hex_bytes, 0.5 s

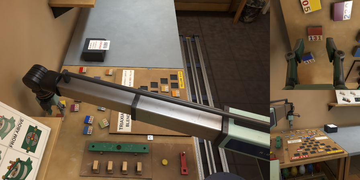R -343 779 472, 0 100 0, 100 0 1, 46. Base. Camera 842, 0 80 60, 100 0 0

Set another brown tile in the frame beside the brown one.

80080C99A800800800857800800800
